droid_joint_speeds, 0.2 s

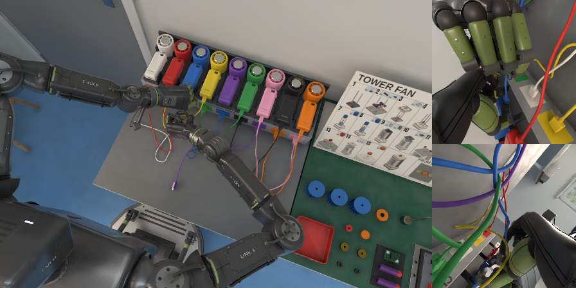R joints 57 47 -73 110 -87 21 55, 509 -18 95, 83 52 -18, -55 78 -29, 0, tips 18 36 106, 20 49 107, 6 45 63, -10 42 56, -22 41 51. L joints 108 19 -127 99 22 -21 30, 581 -23 96, 78 1 -63, 3 100 5, 7, tips 17 -31 106, 18 -63 108, 7 -43 67, -10 -42 59, -22 -41 54. Torso joints 344. Base. Camera 174 -274 951, 30 10 -95, 34 -94 1

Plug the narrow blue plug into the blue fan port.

[0.00, 0.00, 0.00, 0.00, 0.00, 0.00, 0.00, 1.00, 0.000, 0.000, 0.000, 0.000, 0.000, 0.000, 0.000, 0.000, 0.000, 0.000, 0.000, 0.000, 0.000, 0.000, 0.000, -0.09, 0.08, 0.10, 0.08, -0.05, -0.14, 0.08, 0.94, 0.000, 0.000, 0.000, 0.000, 0.000, 0.000, 0.000, -0.002, 0.016, 0.000, 0.004, 0.009, 0.002, 0.005, 0.005, 0.000, 0.000, 0.000, 0.00]
